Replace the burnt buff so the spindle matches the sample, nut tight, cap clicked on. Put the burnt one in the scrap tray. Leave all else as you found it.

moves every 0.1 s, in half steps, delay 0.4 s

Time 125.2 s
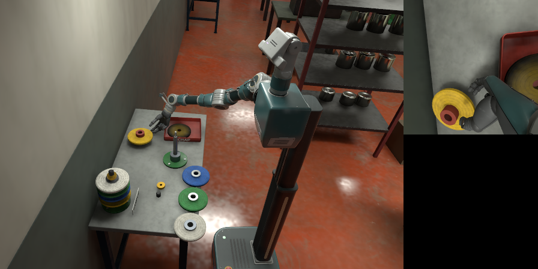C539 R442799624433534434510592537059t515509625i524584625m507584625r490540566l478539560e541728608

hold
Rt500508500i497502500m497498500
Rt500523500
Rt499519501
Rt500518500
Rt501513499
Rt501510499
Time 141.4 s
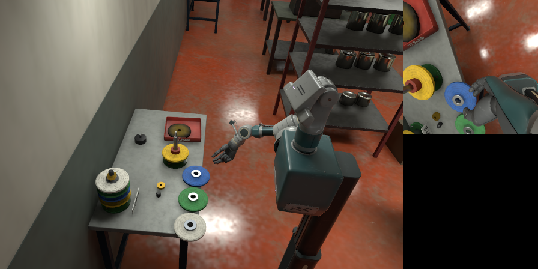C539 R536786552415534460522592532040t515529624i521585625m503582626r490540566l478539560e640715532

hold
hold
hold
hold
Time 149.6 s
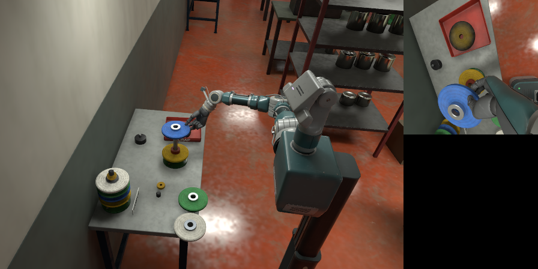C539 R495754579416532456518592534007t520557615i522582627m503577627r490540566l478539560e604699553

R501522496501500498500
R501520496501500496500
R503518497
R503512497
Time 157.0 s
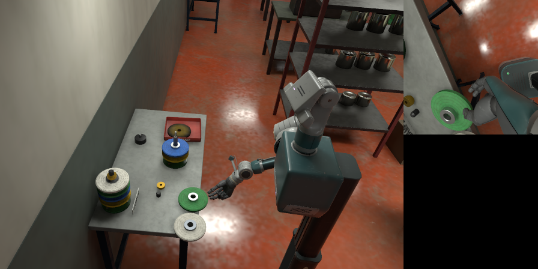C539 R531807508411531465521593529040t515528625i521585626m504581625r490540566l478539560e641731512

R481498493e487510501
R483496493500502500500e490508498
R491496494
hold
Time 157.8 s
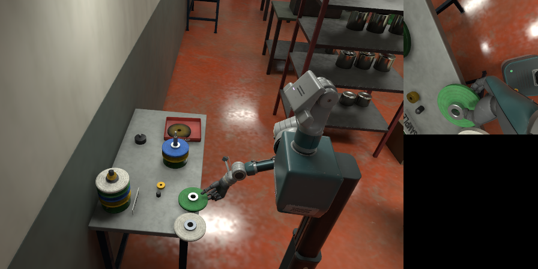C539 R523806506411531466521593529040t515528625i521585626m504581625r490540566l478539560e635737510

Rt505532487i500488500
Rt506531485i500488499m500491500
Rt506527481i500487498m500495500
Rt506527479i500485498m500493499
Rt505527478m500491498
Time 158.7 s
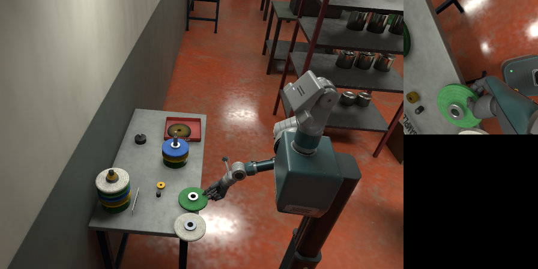C539 R523806506411531466521593529008t519554617i522579626m504575626r490540566l478539560e635737510

hold
R501488498501500503500
R501472498503500503500
R501454498
R499440504503500499500
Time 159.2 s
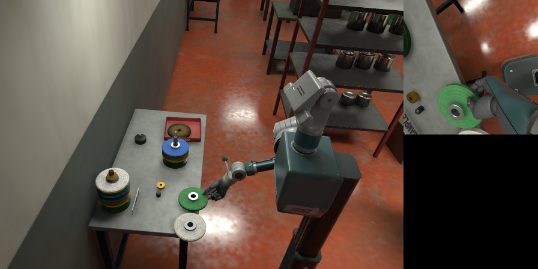C539 R522806506411531466521593529008t519554617i522579626m504575626r490540566l478539560e635737510

R492428520501498498500
R486422540500496500500e496460563
R483424553e489450575
R481426559499496502500e486446572
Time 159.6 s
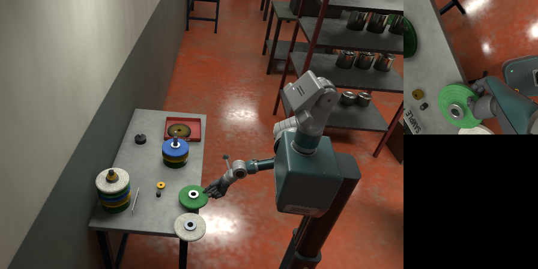C539 R523801506411530466520593530008t519554617i521579626m503575626r490540566l478539560e637736510

R480428561499494502500
R480428561500494500500
R480428561502496501500
R480428561501496503500
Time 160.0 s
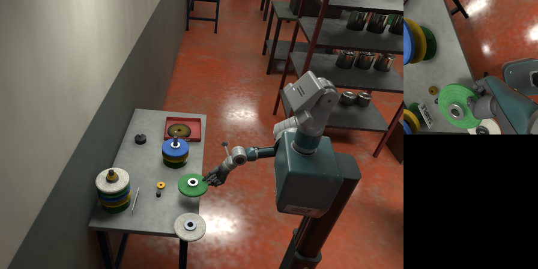C539 R520785514412532465521593531008t519554617i521579626m503575626r490540566l478539560e637728521

R481430563499496502500
R480432565500494500500
R476440570500494500500
R470446574e465470533
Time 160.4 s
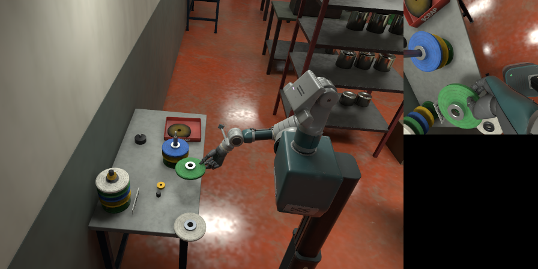C539 R516770528413532462520593532008t519554617i521579626m503575626r490540566l478539560e633717533

R466458579499498502500e459472533
R463472582501498503500
R460486583501498503500
R460496583500498500500
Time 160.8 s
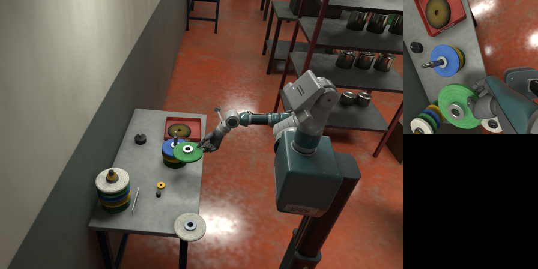C539 R511756543415532458519593532008t519554617i521579626m503575626r490540566l478539560e628709541

R462502579
R467502571502500501500
R476500553
R487498533
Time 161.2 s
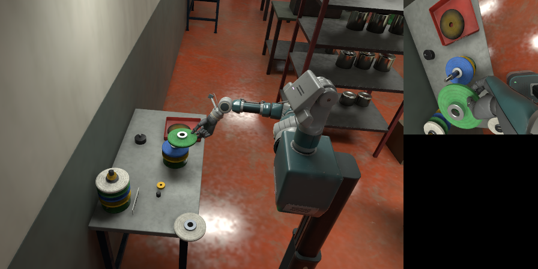C539 R503750561416531456517593533008t519554617i521579626m503575626r490540566l478539560e618703548

R497500514
R502498501
hold
hold
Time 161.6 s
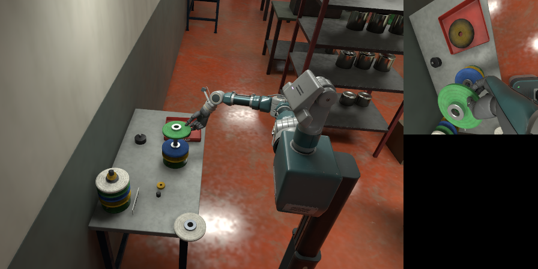C539 R495751576416531455517593533008t519554617i521579626m503575626r490540566l478539560e606699553

hold
hold
R504496495
hold
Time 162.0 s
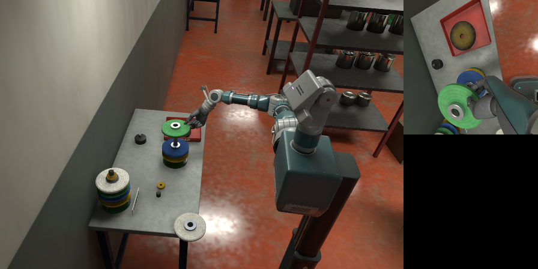C539 R494751578416531456517593533008t519554617i521579626m503575626r490540566l478539560e604699553

R504496495
hold
hold
R503512497502498501500
R503526497504498500500
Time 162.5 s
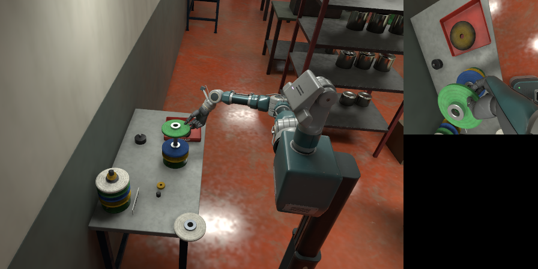C539 R494751578416531456517593533008t519554617i521579626m503575626r490540566l478539560e604699553

R501534496505500498500
R501536496506500496500
R501534496506500496500
R501528498503500497500
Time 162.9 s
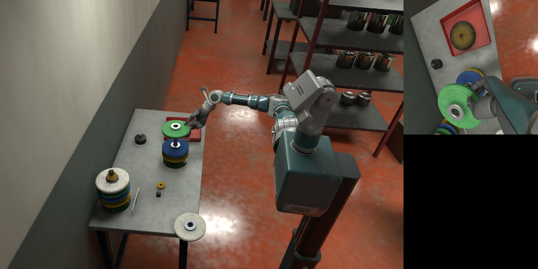C539 R494753578416532455517592534008t519554617i521579626m503575626r490540566l478539560e604699553

R501524498501500496500
R501522496
R503518497503500499500
R503516497
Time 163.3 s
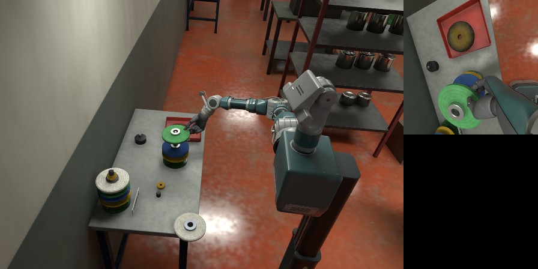C539 R494761578418536456520590538008t519554617i521579626m503575626r490540566l478539560e602702552

R503508497501500498500
hold
hold
hold
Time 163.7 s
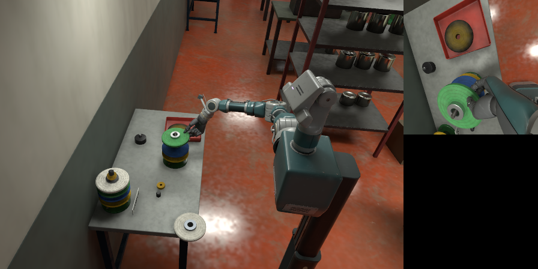C539 R494766578418538457521590539008t519554617i521579626m503575626r490540566l478539560e601705551

hold
hold
R505496498
hold
hold
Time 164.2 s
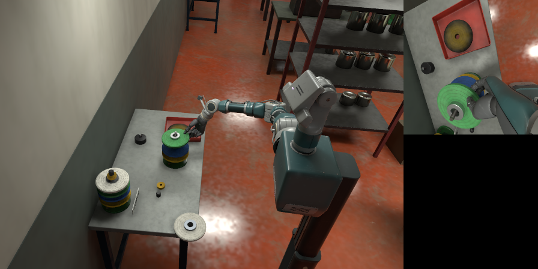C539 R494767578419539457522589539008t519554617i521579626m503575626r490540566l478539560e600706551

Rt498484504i500508500m500510500
Rt498481505i500513500
Rt499480504i500515499m500510500
R503498497t498479503i500508499m500505500
Rt499493501i500497500m500499500
Rt499500501i500492501m500495500
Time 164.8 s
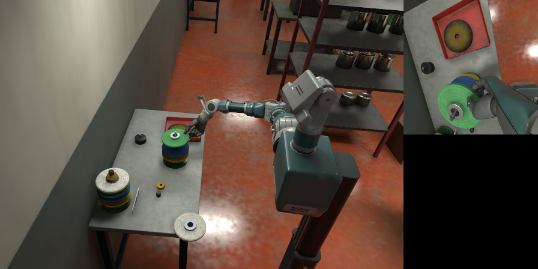C539 R494767578419539457522589539009t519553617i521579626m504575626r490540566l478539560e600705551

Rt500505500m500491500
Ri500491500m500489499
R501496496i500488500m500489499
Ri500487499m500490498
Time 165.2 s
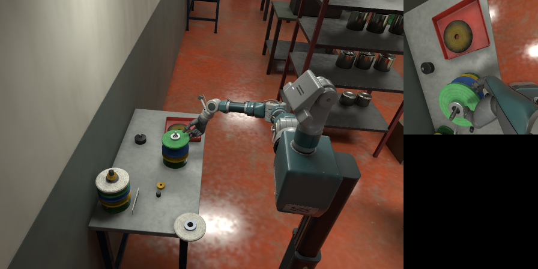C539 R494767578419539457522589539044t517529622i521592625m503585626r490540566l478539560e600705551

Rt500501500i500487499m501492498
Rm501495498
Ri500491500m501499498
R502494494497502503500i500493500m501502498
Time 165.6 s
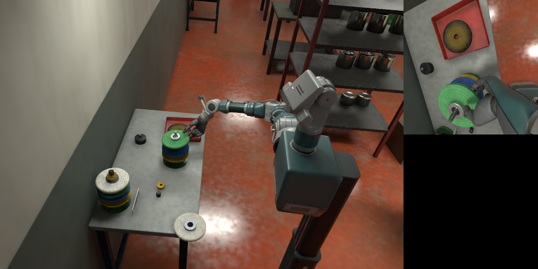C539 R494768578419539457522589539033t517534622i521585626m503580626r490540566l478539560e600706551

R504504495491502505500i500495501m500504499
R506520496490500504500i499496501m500505500
R505532498492500503500i499499501m499503502
R506536500494500504500i499505500m499500502
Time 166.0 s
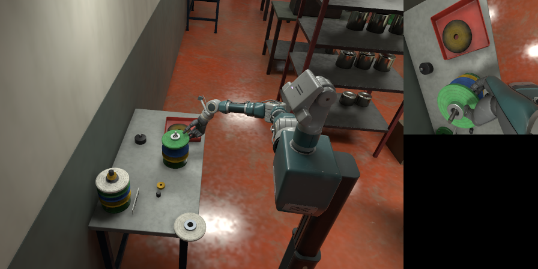C539 R495769578419539457522589539031t517534622i522582626m504578625r490540566l478539560e600706551

R508528501496500505500i499508499
R516516504499500504500i500508499m500498500
R525506508i501506498
R535500514i501500499m500499499
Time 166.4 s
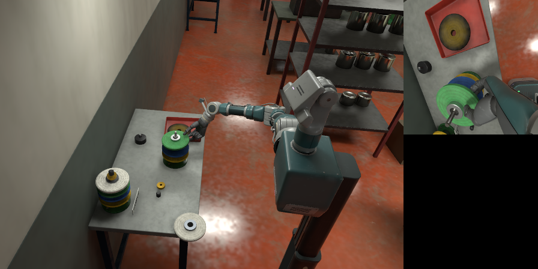C539 R495772578418534455520592533032t517535622i521580627m504583625r490540566l478539560e599710549

R542498519i501496500m500498499
R550496520t499499501i500496501m500499500
R555494509t499497502i500498500m501501500e535484503
R547498465t499496502e554480500
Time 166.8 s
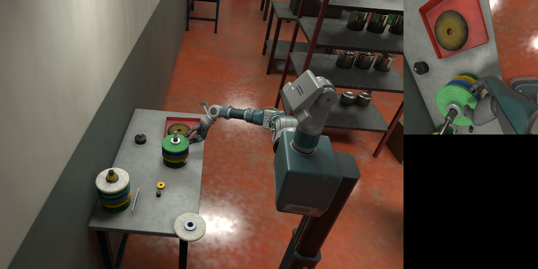C539 R497777579417531454517593531035t517535622i521588626m503582626r490540566l478539560e600714547

R535506419t499496502e566482492
R527510395
R521510390500502500500
R519512389
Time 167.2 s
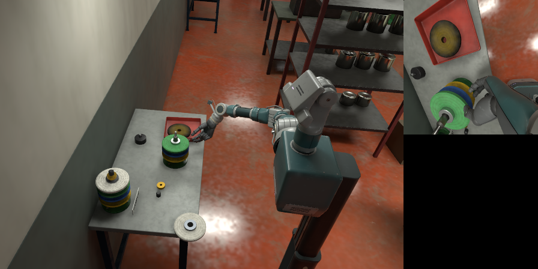C539 R508776584417531454518593531034t516533623i521585626m503580626r490540566l478539560e606711548

R519514389
R518512391501500498500e526486493
R518512391e522490494
R521512390500502500500
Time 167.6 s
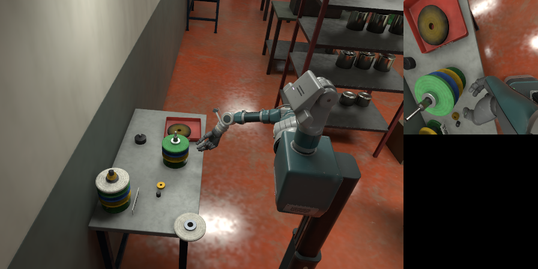C539 R514778564416531456518593531039t516530624i521585625m504581626r490540566l478539560e620707546

R521512390500502500500
R521512390
R519512393501502498500e538568433
R519514393e542580411
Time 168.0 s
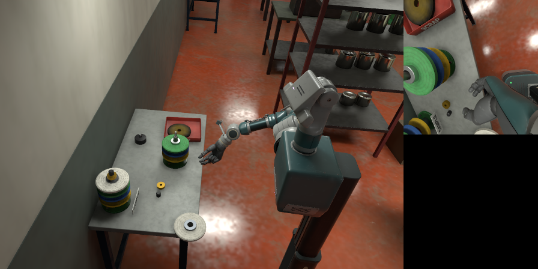C539 R518781541416532456519593532039t515529625i521585625m504581626r490540566l478539560e626704544

R518512391e539584393
R518512391500500500500e534570395
R519514393500502500500e529558391
R519514393501502498500e526550383
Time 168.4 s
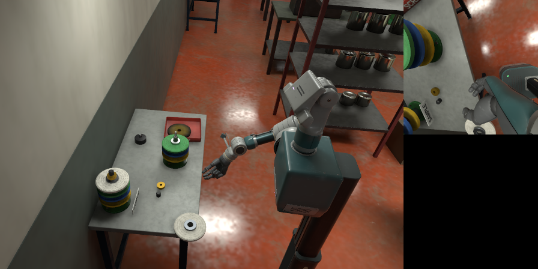C539 R523783518416533458520593531039t515529625i521585625m504582626r490540566l478539560e635715533

R517516393
R513530399500502500500
R509550413
R502570442499502502500e496516447
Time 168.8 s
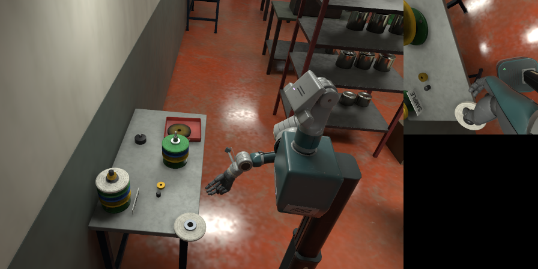C539 R527786495415533458521593531039t515529625i521585625m504582626r490540566l478539560e643731510

R496578473499502504500e486514477
R493564491e485512494
R495542496499500502500
R497522497
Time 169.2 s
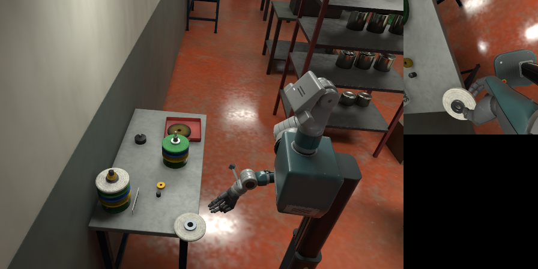C539 R530792473415533460521593531039t515529625i521585625m504582626r490540566l478539560e646738487

hold
R501502498
hold
hold
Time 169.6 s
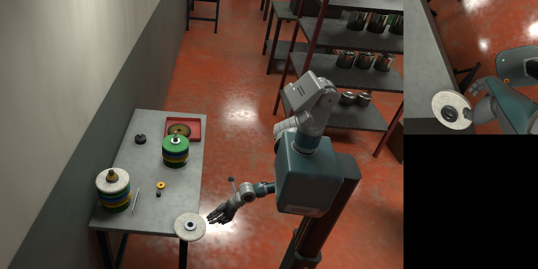C539 R529805470414531460519593530039t515529625i521585625m504582626r490540566l478539560e643741483

hold
hold
R498500499
R496502500
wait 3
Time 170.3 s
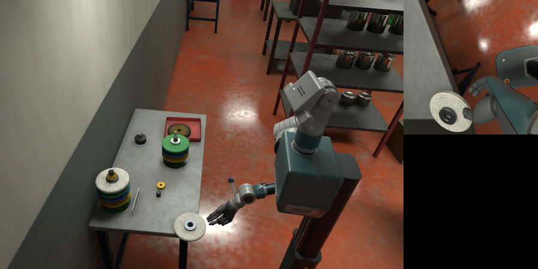C539 R529807469414531460519593530039t515529625i521585625m504582626r490540566l478539560e643741483

R490500494
R480498490498502499500
R474498490
R472498489
R475496488
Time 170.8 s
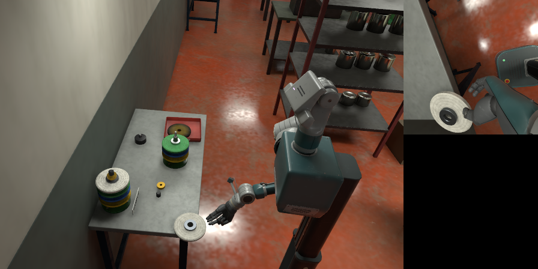C539 R529807470414531460519593530039t515529625i521585625m504582626r490540566l478539560e643742483

R478496489
R482496491
R484496491
hold
